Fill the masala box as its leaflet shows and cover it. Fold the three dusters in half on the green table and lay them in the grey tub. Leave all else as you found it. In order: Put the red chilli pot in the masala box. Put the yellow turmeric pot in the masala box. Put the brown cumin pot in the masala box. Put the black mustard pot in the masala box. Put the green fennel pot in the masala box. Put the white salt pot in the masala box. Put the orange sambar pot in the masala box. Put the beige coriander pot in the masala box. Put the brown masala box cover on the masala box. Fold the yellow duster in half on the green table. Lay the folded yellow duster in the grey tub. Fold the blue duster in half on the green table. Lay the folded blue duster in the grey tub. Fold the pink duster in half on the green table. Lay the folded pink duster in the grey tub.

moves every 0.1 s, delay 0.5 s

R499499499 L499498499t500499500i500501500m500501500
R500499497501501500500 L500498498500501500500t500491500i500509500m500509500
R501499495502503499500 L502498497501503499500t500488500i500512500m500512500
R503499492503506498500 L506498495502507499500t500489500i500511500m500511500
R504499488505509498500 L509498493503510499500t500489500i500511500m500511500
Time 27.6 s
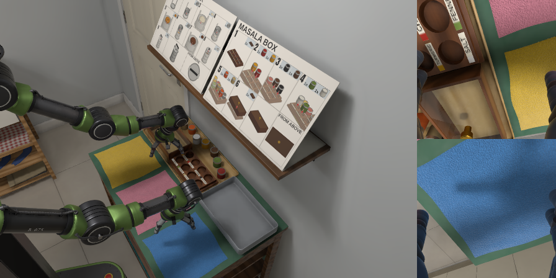C547 R467808416500600500598500521126t500425646i512574647m488574647e415725374 L450808517500600500402500480126t500575645i512426647m488426647e396724479

R505497484507513497500 L512497492504513498500t500489500i500511500m500511500
R507496481508516497500 L516497490505516498500t500489500i500511500m500511500
R508496479509518496500 L518497490506518498500t500489500i500511500m500511500
R509496478510519496500 L519497489506519498500t500489500i500511500m500511500
R509497477510519496500 L520496489506519497500t500489500i500511500m500511500
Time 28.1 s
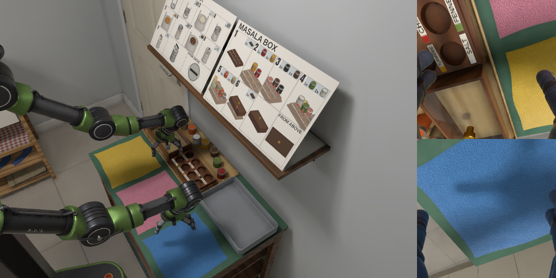C547 R468808415501600501598499518126t500425646i512574647m488574647e415726373 L451808516500600501402500482109t500564646i512438647m488438647e396724479

R509497477510519496500 L520497489506520497500t500497500i500502500m500502500
R509497478510519495500 L520497489506520497500t500486498i500511499m500511499
R509497478510519495500 L519497489506520498500t500498500i500502500m500502500
R509497478510519495500 L519497489506520497500t500487498i500511499m500511499
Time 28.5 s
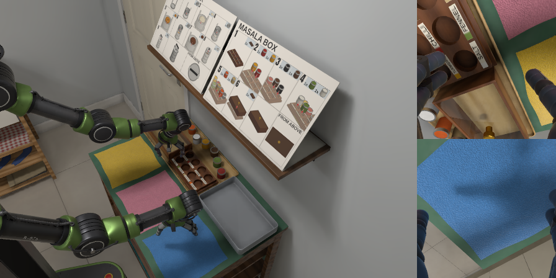C547 R470807411504600509600495503126t500425646i512574647m488574647e411732366 L456808514503600505400503498084t500551646i512450647m488450647e397724476

R509497477510520496500 L519497489506520497500t500503500i500499500m500499500
R509498478511520496500 L519497489506520497500i500499500m500499500
R509498478511520496500 L520497489506519497500
R509497478510519495500 L520497490506519498500
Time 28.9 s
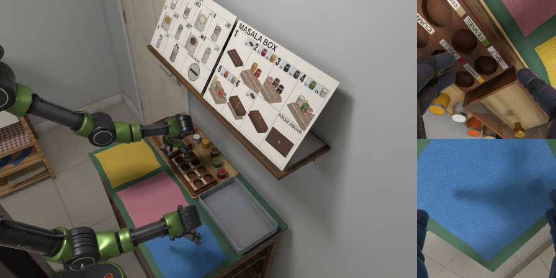C547 R474806404511598517598492481126t500425646i512574647m488574647e405737358 L463807511507599510402505519065t500541646i512459647m488459647e399725471

R509497478510519495500 L520497490506519498500
R509497479510519495500 L520497490506520497500
R509497479510519495500 L519497490506520497500
R509498479510519495500 L519497490506520497500
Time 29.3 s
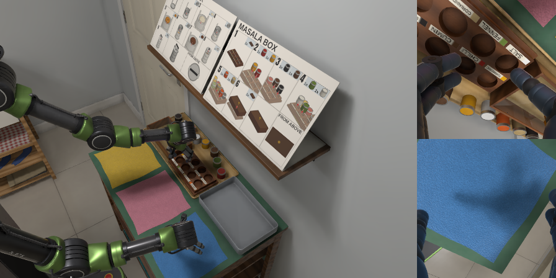C547 R477806398520595525591491460126t500425646i512574647m488574647e399741351 L469806508512598514409505540056t500537645i512464646m488464646e399726467

R509497479510520495500 L519497490506520497500
R509498480509518496500 L518497490505519497500
R508498482508516496500 L516498492505517498500
R506498486507513497500 L513498493504513498500
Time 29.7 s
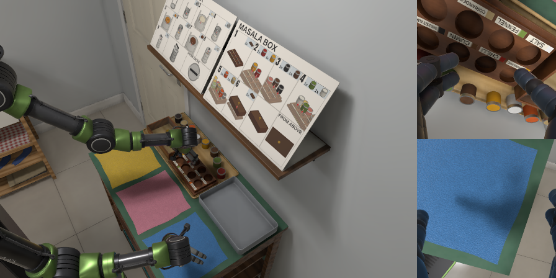C547 R481805391530591530581492441126t500425646i512574647m488574647e393744346 L476806506517597517419504559060t500539645i512463647m488463647e400726464

R504498489506511497500 L510499495503510499500
R503498493 L506498496502507499500
R501499496502504499500
hold
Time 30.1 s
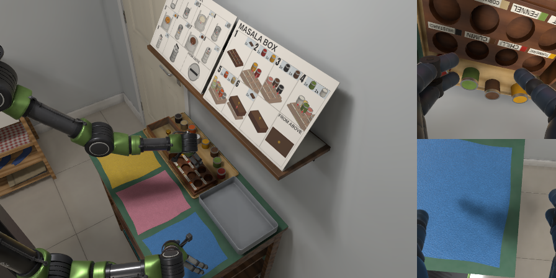C547 R484804385541586532566496425126t500425646i512574647m488574647e387746343 L482805503524595519434502575060t500539645i512462647m488462647e399727461

hold
hold
R499499500
hold
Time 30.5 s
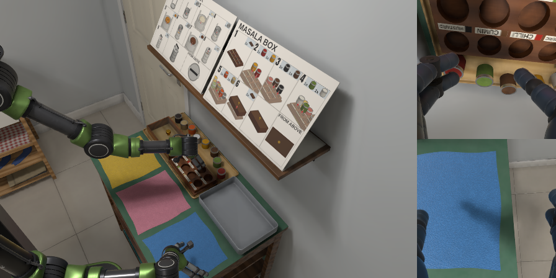C547 R486804381547582532556500417126t500425646i512574647m488574647e384747341 L487805501528594519444500583060t500539645i512462647m488462647e399727460

L498499500
R498498500
L498498500
L498498500
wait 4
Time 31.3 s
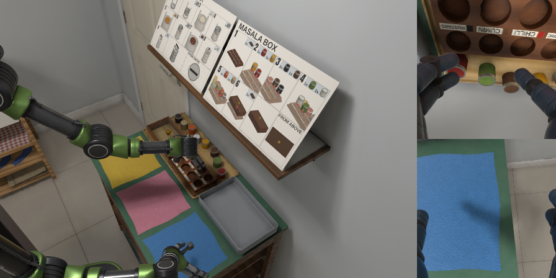C547 R487804381548582532555500417126t500425646i512574647m488574647e384747341 L487805501528594519445500584060t500539645i512462647m488462647e399728459

hold
Re501503500 Le501503500
hold
Re501509500 Le499510500
R499498500e501511500 L499498500e498513500
Re501514500 Le498516500
Re501515500 Le498518500
Re501517500 Le498519500
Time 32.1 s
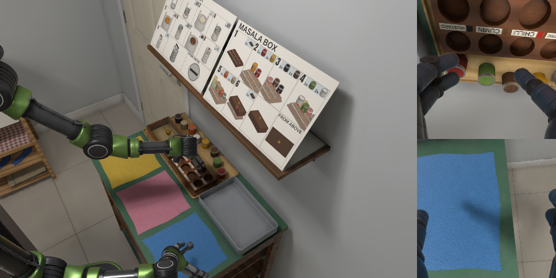C547 R486803381548582532555500417126t500425646i512574647m488574647e383747341 L487804501528594519445500584060t500539645i512462647m488462647e398728459

Re501519500 Le498521500
Re501520500 Le498522500
Re502522500 Le498524500
Re503524500 Le499525500
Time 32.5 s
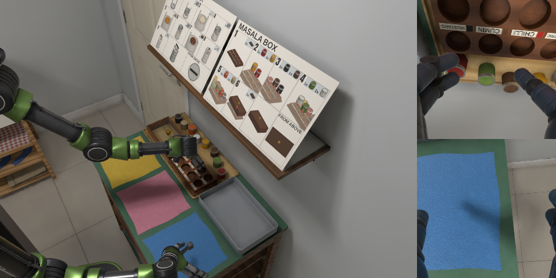C547 R486803381548582532555500417126t500425646i512574647m488574647e383751341 L487804501528594519445500584060t500539645i512462647m488462647e397732459

Re503525500 Le500526500
Re504526500 Le500527500
Re504527500 Le501527500
Re505527500 Le501528500
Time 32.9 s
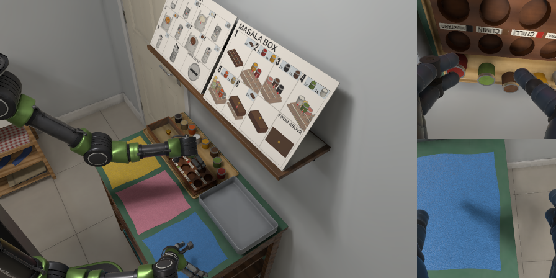C547 R486803381548582532555500417126t500425646i512574647m488574647e383756341 L487804501528594519445500584060t500539645i512462647m488462647e396739459

Re506528500 Le502527500
Re507528500 Le503527500
Re507528500 Le504527501
Re508528501 Le504526501
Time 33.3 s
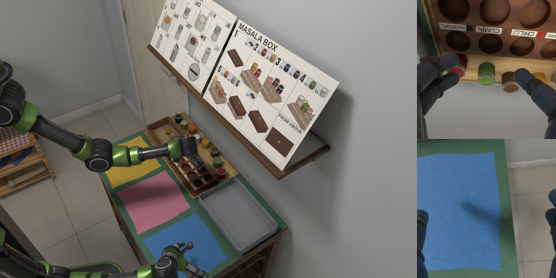C547 R486803381548582532555500417126t500425646i512574647m488574647e383764341 L487804501528594519445500584060t500539645i512462647m488462647e395747459

Re509527501 Le505526501
Re510527501 Le505525501
Re510527501 Le506525501
R499499500e511527501 Le506524501
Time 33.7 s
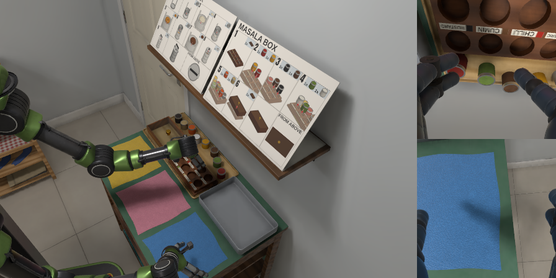C547 R486803381548582532555500417126t500425646i512574647m488574647e384773341 L487804501528594519445500584060t500539645i512462647m488462647e395756459

Re511526501 Le507524501
Re512526501 Le507523501
Re512525501 Le508523501
Re513525501 Le508522501
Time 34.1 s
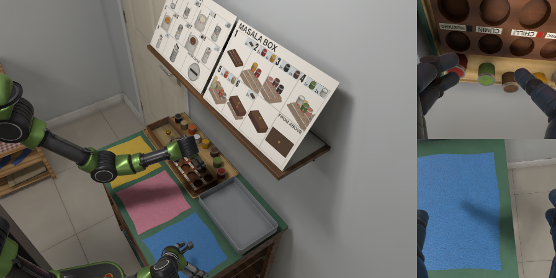C547 R486803381548582532555500417126t500425646i512574647m488574647e386782342 L487804501528594519445500584060t500539645i512462647m488462647e396765459

Re513525501 Le508522502
Re514524501 Le509522502
Re514524501 Le509521502
Re515523501 Le509521502
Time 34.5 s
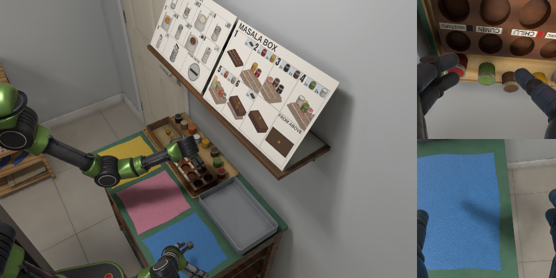C547 R486803381548582532555500417126t500425646i512574647m488574647e389790342 L487804501528594519445500584060t500539645i512462647m488462647e398773459

Re514521501 Le509519502
R499500499e513519501 Le508516501
Re511515501 Le507513501
Re510513501 Le506511501
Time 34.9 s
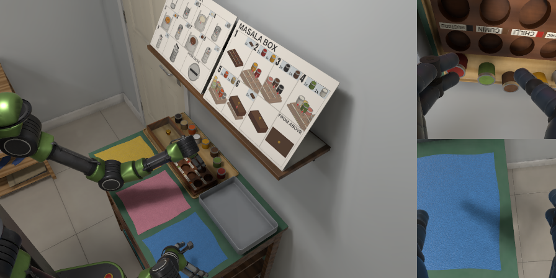C547 R486803381548582532555500417126t500425646i512574647m488574647e393798342 L487804501528594519445500584060t500539645i512462647m488462647e400780460

R499500500e508511501 Le505509501
Re507509501
R499500500
Re504505500 L499500500e503505500
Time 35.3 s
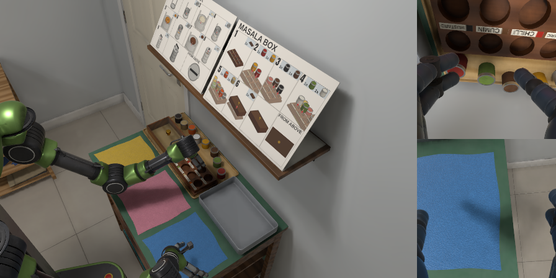C547 R486803381548582532555500417126t500425646i512574647m488574647e397805342 L487804501528594519445500584060t500539645i512462647m488462647e402786460

hold
hold
hold
hold
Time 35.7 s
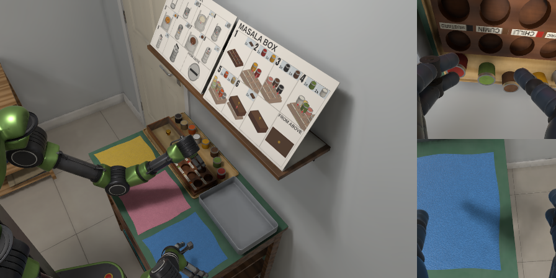C547 R486803381548582532555500417126t500425646i512574647m488574647e400809343 L487804501528594519445500584060t500539645i512462647m488462647e404790460

L504502500t500495500i500505500m500505500
L510504500
L519507500i500505500m500505500
L527509500t500499500i500501500m500501500
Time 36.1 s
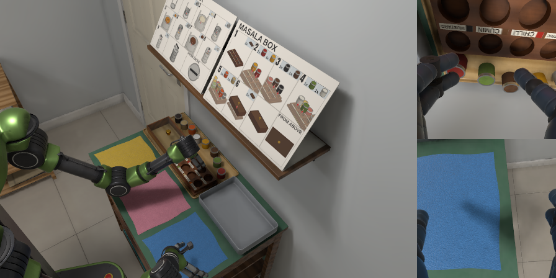C547 R486803381548582532555500417126t500425646i512574647m488574647e401810343 L487804501528594519445500584060t500539645i512462647m488462647e405791460

L535512501500501499500t500494499i500505499m500505499
L542514501t500497500i500502500m500502500
L546516502t500495500i500504500m500504500
L547517501500501499500t500501501i500500501m500500501
L541519501
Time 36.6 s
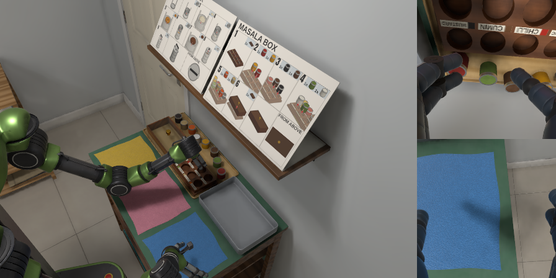C547 R486803381548582532555500417126t500425646i512574647m488574647e401810343 L489805501528594519445500584051t500535645i512467647m488467647e406789461

L533521501i500499500m500499500
L522520501
L513517501
L506511500
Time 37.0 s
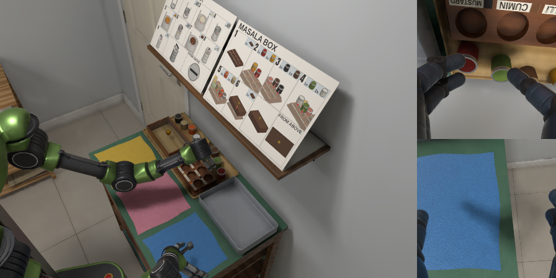C547 R486803381548582532555500417126t500425646i512574647m488574647e401810343 L502810501529594519446500584044t500531645i512470646m488470646e413781461

L502506500
hold
hold
hold
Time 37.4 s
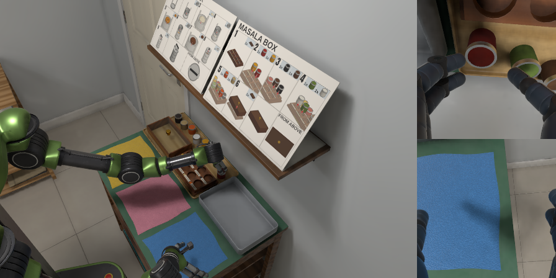C547 R486803381548582532555500417126t500425646i512574647m488574647e401810343 L514816502529594519446500584046t500532646i512469647m488469647e422769462

hold
L498500500
L498503500
L498505500
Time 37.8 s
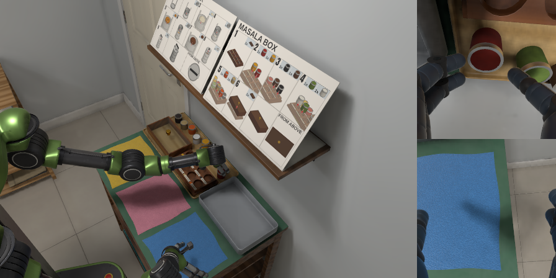C547 R486803381548582532555500417126t500425646i512574647m488574647e401810343 L516819502529594519446500584046t500532646i512469647m488469647e423765462

L498506499
L498506499
L498506499
L498507499
L498507499500501501500
L498507499
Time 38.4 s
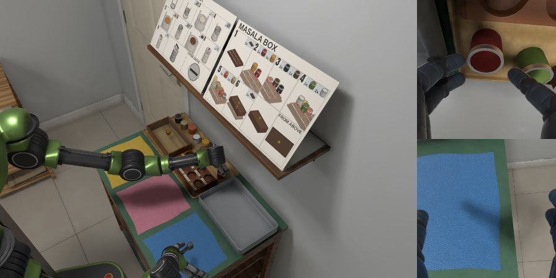C547 R486803381548582532555500417126t500425646i512574647m488574647e401810343 L516820502529594519446500584046t500532646i512469647m488469647e423765462

L498507500
L498506500
hold
hold
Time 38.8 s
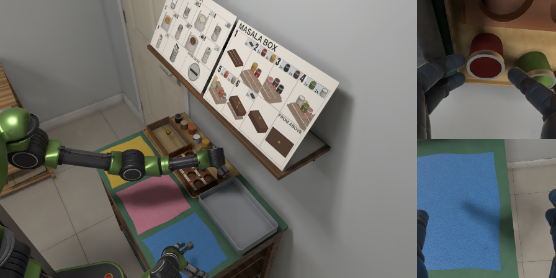C547 R486803381548582532555500417126t500425646i512574647m488574647e401810343 L516823502529594519446500584046t500532646i512469647m488469647e423765462

hold
hold
hold
hold
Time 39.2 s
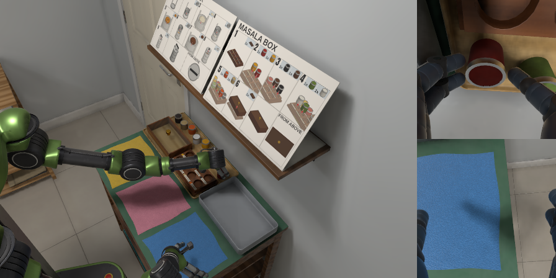C547 R486803381548582532555500417126t500425646i512574647m488574647e401810343 L516825502529594518447500585046t500532646i512469647m488469647e424764462

hold
L497499499
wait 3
Lt500497500i500503500m500503500
Lt500489500i500510500m500510500
Lt500496499i500503499m500503499
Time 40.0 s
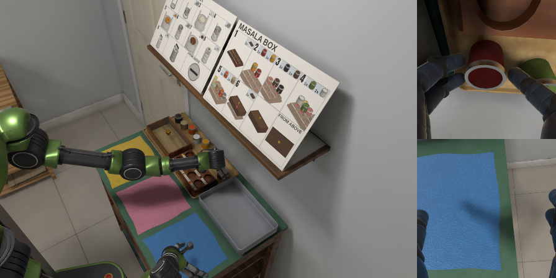C547 R486803381548582532555500417126t500425646i512574647m488574647e401810343 L516826502529594518447500585046t500532646i512469647m488469647e424764462

Lt500498500i500501500m500501500
Lt500496498i500503499m500503499
Lt500490498i500507499m500508499
Lt500486496i500511498m500511498
L498498500m500511497
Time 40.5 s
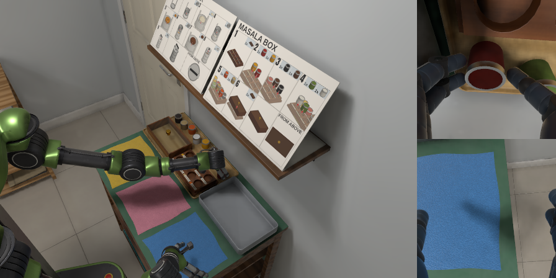C547 R486803381548582532555500417126t500425646i512574647m488574647e401810343 L515826502529594518447500585040t500529646i512472647m488472647e423765462

Li500511497
hold
hold
hold
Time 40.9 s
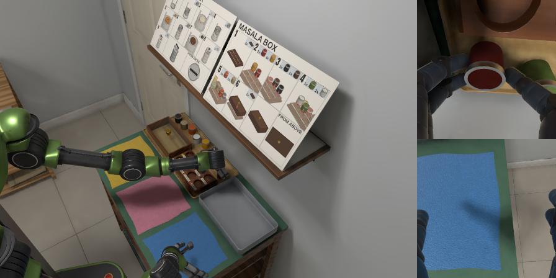C547 R486803381548582532555500417126t500425646i512574647m488574647e401810343 L515826502529594518447500585036t500527645i512474646m488474646e423765462

hold
hold
L498494500
L498489500
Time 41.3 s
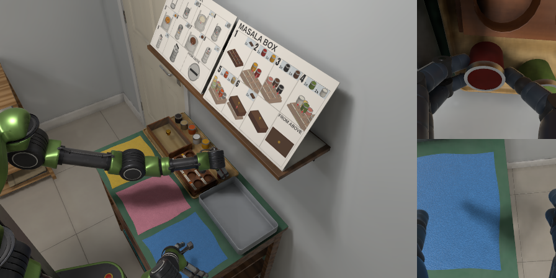C547 R486803381548582532555500417126t500425646i512574647m488574647e401810343 L515826502529594518447500585034t500526645i512475646m488474646e423765462

L498482500
L498476500
L496468501
L492464502
L483468507
L474476512499501500500
L467485516499502500500
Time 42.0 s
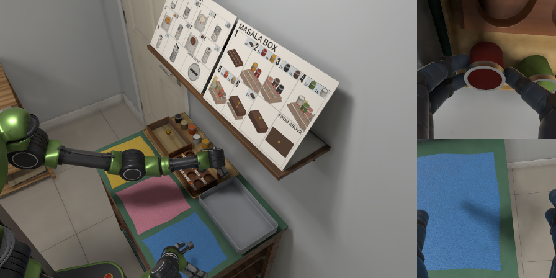C547 R486803381548582532555500417126t500425646i512574647m488574647e401810343 L515823502529594518447500585034t500526645i512475646m488474646e423765462

L463492518
L460497519500502500500
L459499520500502500500
L460500520
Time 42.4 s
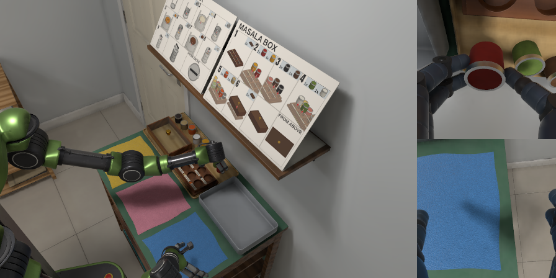C547 R486803381548582532555500417126t500425646i512574647m488574647e401810343 L514814502529594518447500585034t500526645i512475646m488474646e422768462

L460500520500502500500
L460501519500502500500
L461503519501503500500
L469509515
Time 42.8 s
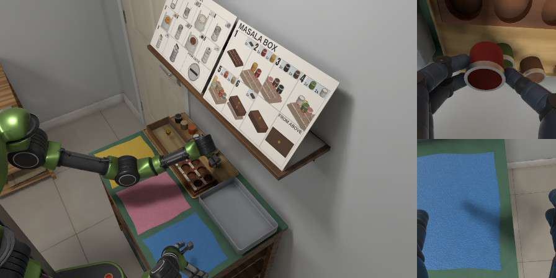C547 R486803381548582532555500417126t500425646i512574647m488574647e401810343 L503810508529594517448501586034t500526645i512475646m488474646e414779465

L478515511
L488517505
L494516502500500501500
L497510501
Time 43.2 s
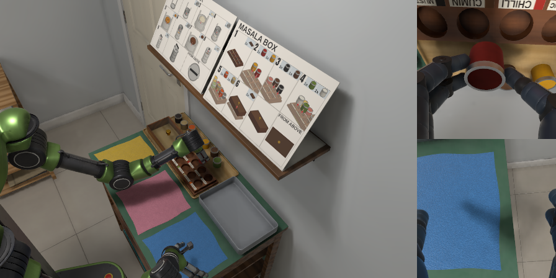C547 R486803381548582532555500417126t500425646i512574647m488574647e401810343 L491810514530594516450501587034t500526645i512475646m488474646e405789467

L498505500
hold
hold
hold
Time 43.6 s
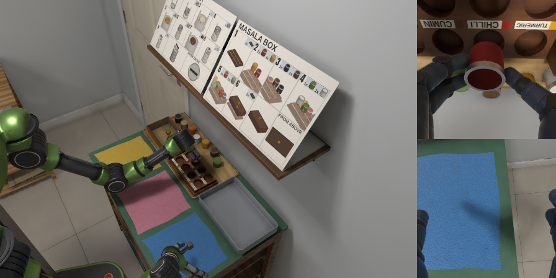C547 R486803381548582532555500417126t500425646i512574647m488574647e401810343 L483814518530594516452500588034t500526645i512475646m488474646e399795468

hold
hold
L500499500
hold
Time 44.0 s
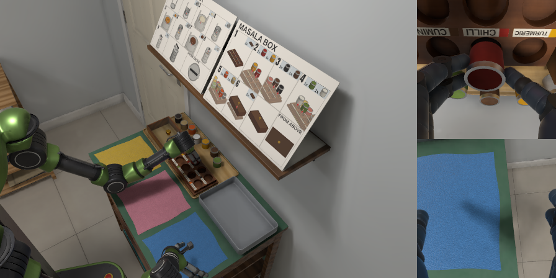C547 R486803381548582532555500417126t500425646i512574647m488574647e401810343 L483817518530594516452500588034t500526645i512475646m488474646e398795468

hold
L500499500
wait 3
L499499499
L499501499
L499504499
L499506500
L499507500
L499507500500500499500
L499507500
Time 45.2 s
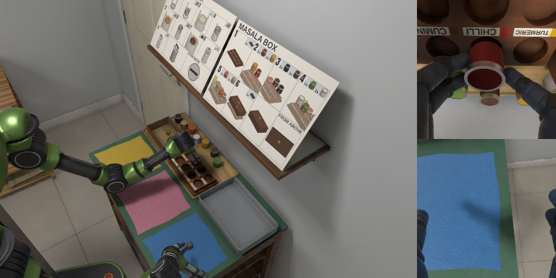C547 R486803381548582532555500417126t500425646i512574647m488574647e401810343 L483817518530594516452500588034t500526645i512475646m488474646e398795468

L499507499
L499507499
L499507499
L500506500
